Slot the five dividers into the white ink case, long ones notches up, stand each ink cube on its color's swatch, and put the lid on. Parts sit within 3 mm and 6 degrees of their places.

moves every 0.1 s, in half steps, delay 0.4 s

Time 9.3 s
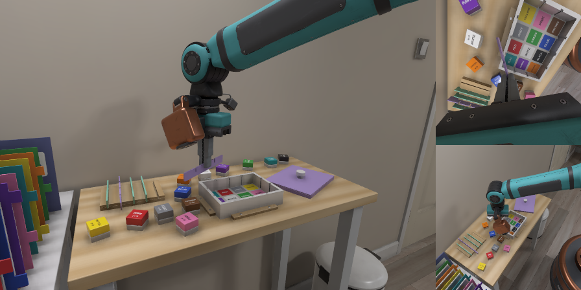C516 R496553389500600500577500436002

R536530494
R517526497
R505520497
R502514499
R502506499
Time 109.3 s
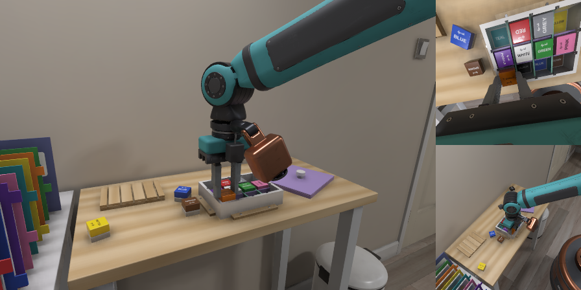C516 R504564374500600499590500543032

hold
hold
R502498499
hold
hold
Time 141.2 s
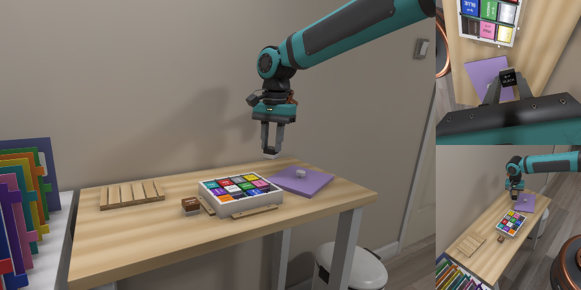C516 R535550415500600500415500553032

R435510390498412501500
R436514391499422503500
R445522407498444501500
R459526429498468501500
R477528458
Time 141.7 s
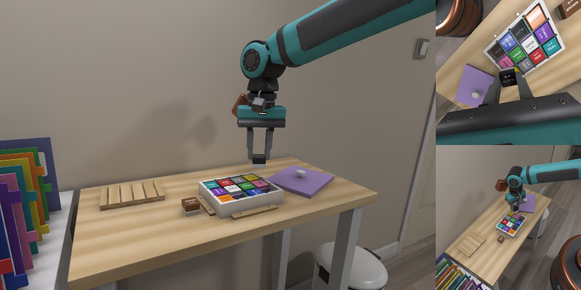C516 R522551394501600500401501487032

R491526482
R500520496
R503516498
R502508499
hold
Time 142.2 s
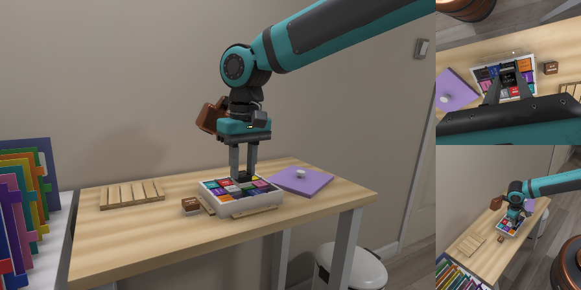C516 R512556378501600500410501456032

hold
hold
hold
hold
R503498501
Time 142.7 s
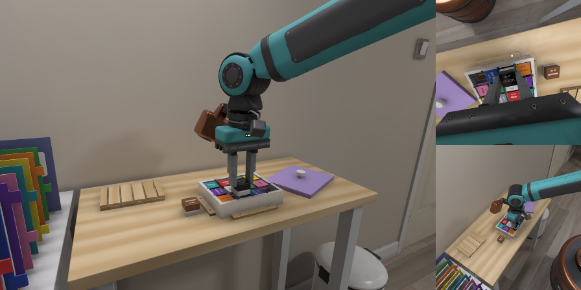C516 R512559378500600500410500457032

R505498501
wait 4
R502512499
R502526499501500502500
R502536499
R502534499
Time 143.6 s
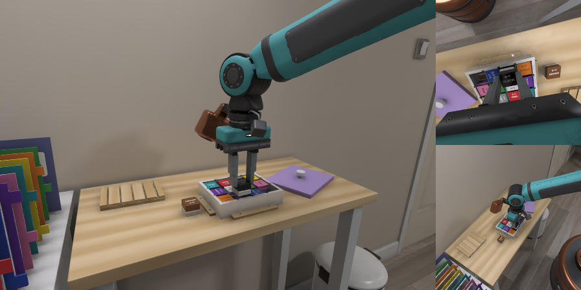C516 R513559378500600500410500457032

R502522499
hold
R502500499
hold
R502498499
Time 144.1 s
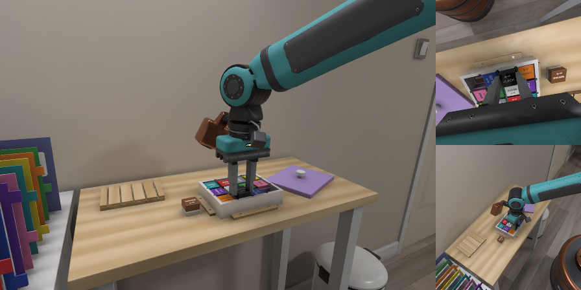C516 R513565378500600500410500457032

hold
R502498499500500500513
hold
hold
hold
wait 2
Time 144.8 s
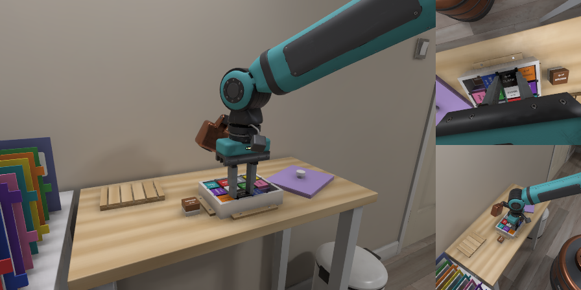C516 R513566378500600500410500457045

R495478499
R482460494
R449446489
R417452483500502500500
R389470479
R380490477500504500500
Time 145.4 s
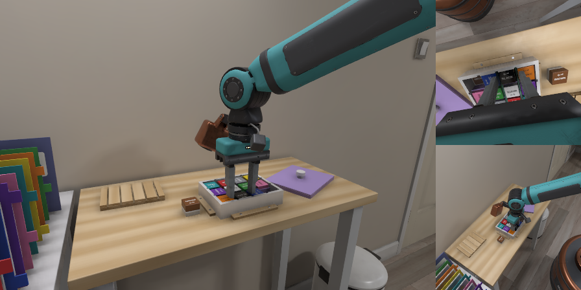C516 R512563378500600500410500457045

R395510478
R417524483
R452528490
R478528495
R495520499
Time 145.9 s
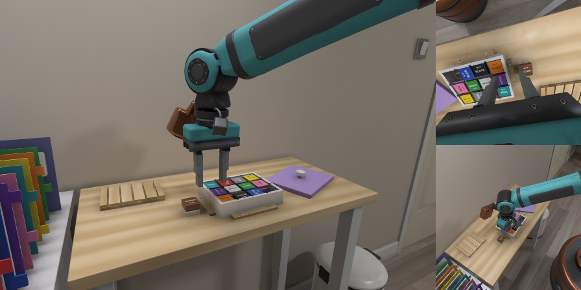C516 R491558374500600500409501458045

R502514499
hold
R503502501
hold
hold
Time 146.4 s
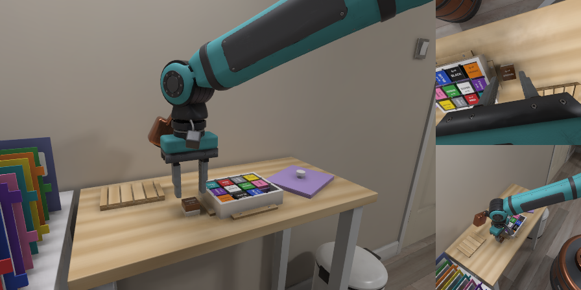C516 R484564373500600500409500458045

hold
R502506499
R502516499
R502522499
R502520499
R504512500
hold
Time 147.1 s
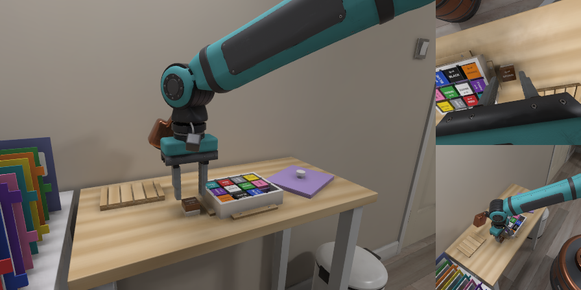C516 R484565373500600500409500458045

hold
hold
hold
R502498499500500500479
hold
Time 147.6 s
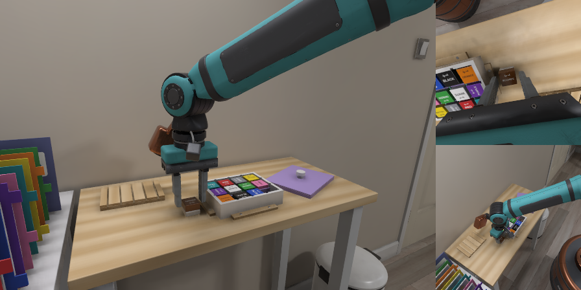C516 R485568373500600500409500458045

hold
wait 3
R503472501
R508446502
R534416510
R564408517
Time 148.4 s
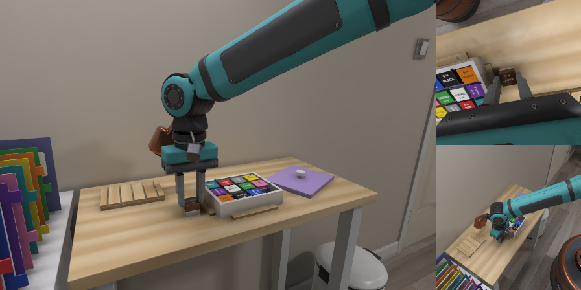C516 R485569373500600500409500458032

R597418528
R620438535500498500500
R632462539
R637480540
R636498539500498500500
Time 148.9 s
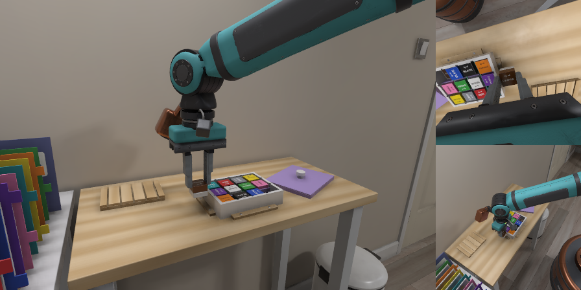C516 R493554375500600500409500458032

R631510537
R608524530502498499500
R580532524
R545534512
R520532506
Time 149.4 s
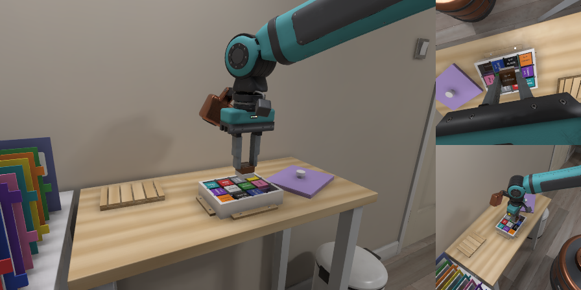C516 R517550383499600500410499457032

R507524500
R502516499
R502508499
hold
hold
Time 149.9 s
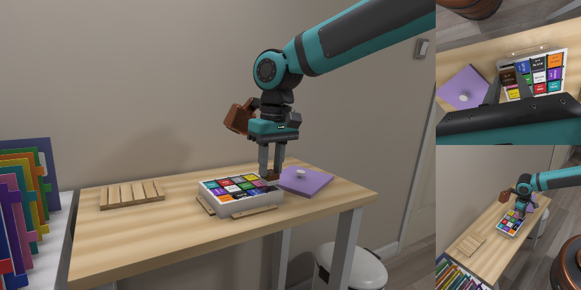C516 R530557387500600500410500457032

hold
R502512499
R502526499
R502534499
R500532500
hold
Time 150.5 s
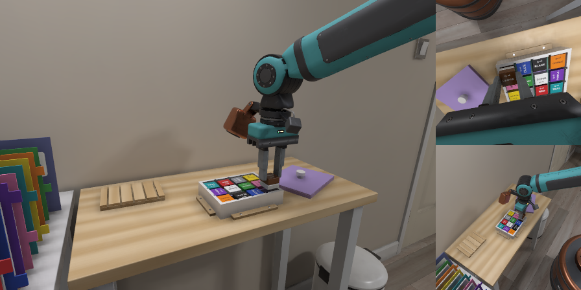C516 R531559387500600501410500457032

R502510499
hold
R502498499
hold
hold
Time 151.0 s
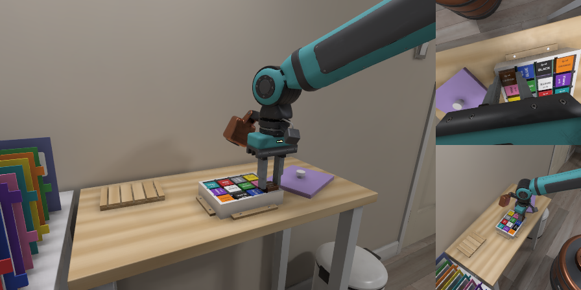C516 R530565387500600500410500457032

hold
R502498499500500500513
hold
hold
hold
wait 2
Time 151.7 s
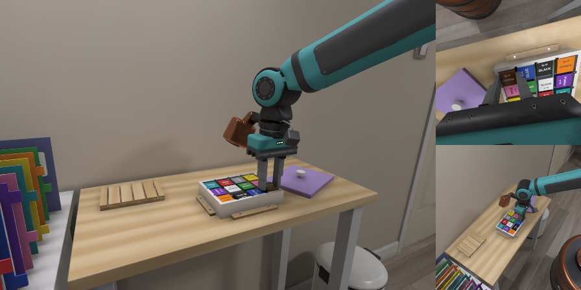C516 R531565387500600501410500457044

R509478506
R519460519500498500500
R544448546500494500500
R569452570500492500500
R589466591500488500500
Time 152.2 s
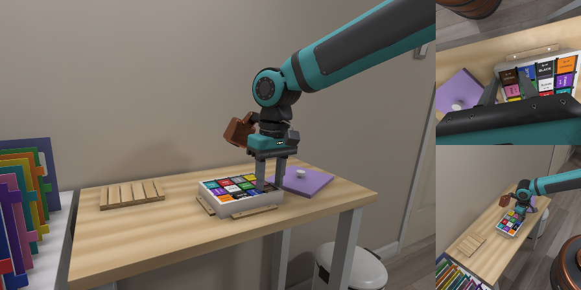C516 R531565387500600500410500457045

R597482600499488498500
R598498602499486498500
R593510598499488498500
R578520581500490500500
R561528561
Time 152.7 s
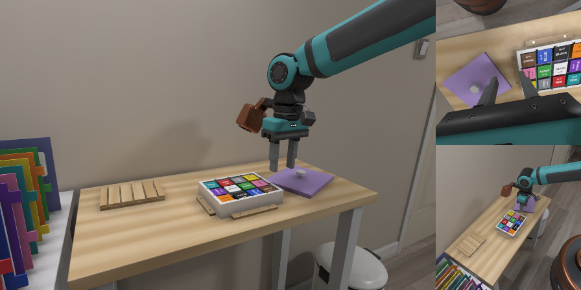C516 R544556401499600500413499451045

R536530536
R519530516
R506524506
R502516499
hold
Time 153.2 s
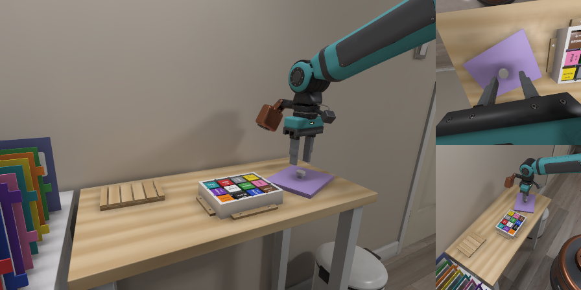C516 R559560417499600499416499446045

hold
hold
hold
hold
R499498498
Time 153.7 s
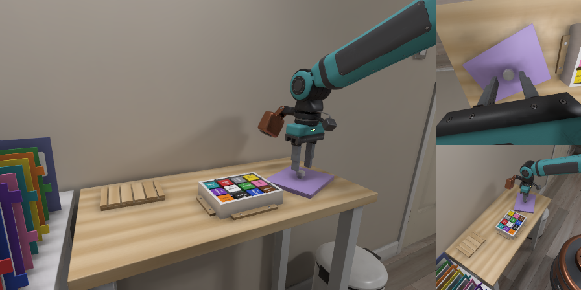C516 R560564418500600500416499446045

R498498497
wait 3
R502512499
R502524499
R502532499
R499530498
R499518498
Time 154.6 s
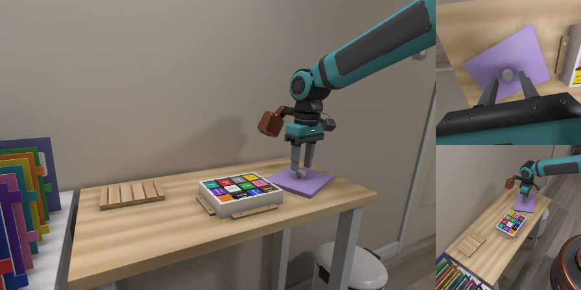C516 R560564418500600500416500446045

hold
hold
R502498499
hold
hold
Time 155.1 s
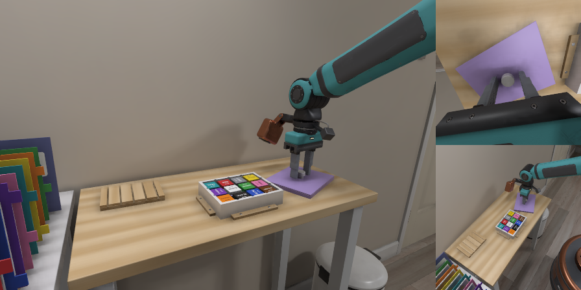C516 R560570418500600499416499446045

hold
R501498497500500500460
R501498497500500500460
R501498497500500500460
R500498500500500500475
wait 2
R501498497
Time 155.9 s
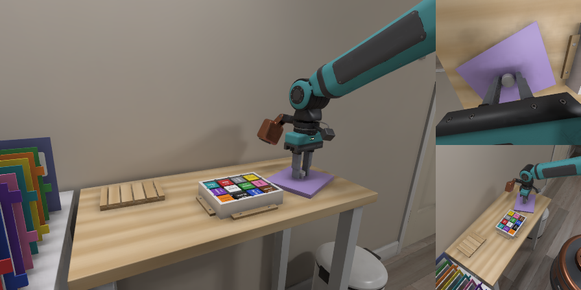C516 R560570418500600499416499446025

R501494497
R501474497
R498450497
R483420487502502499500
R461406475502506499500
R431416456500514500500
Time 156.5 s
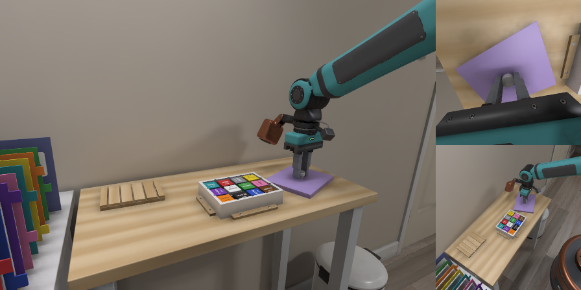C516 R560569418500600499416499446024

R407436440500522500500
R389462430498528501500
R384476426500532500500
R381490425498534501500
R383498424499534503500
